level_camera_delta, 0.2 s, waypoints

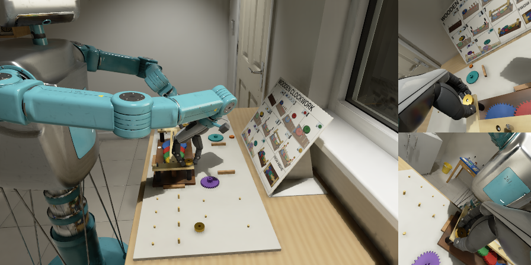R -40 469 729, 0 100 -1, -100 0 -2, 23, tips 15 25 125, 24 62 126, 6 63 126. L -58 469 999, 0 100 0, -88 0 -48, 22, tips 16 -26 125, 24 -62 126, 6 -63 126. Base. Camera 564, 0 45 89, 100 1 0

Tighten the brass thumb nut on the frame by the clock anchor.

R500500500501534499484t501506499i500498500m500498499 L499500500500534500483t500483495i499508497m500504497 B500500500
